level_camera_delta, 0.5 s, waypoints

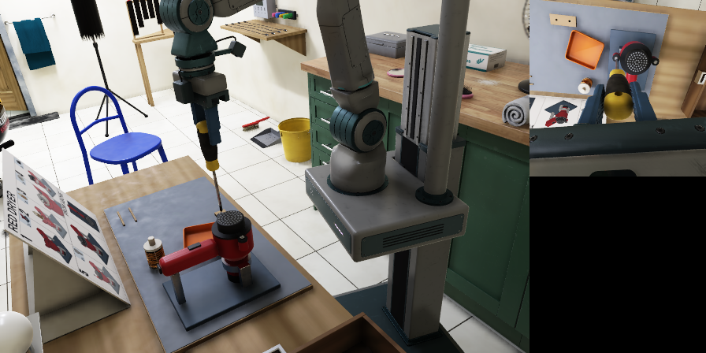R -136 312 756, 1 100 1, 64 0 -77, 32. Base. Camera 647, -4 48 88, 100 9 0

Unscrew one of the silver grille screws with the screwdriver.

R498500499500640501491 B500500500
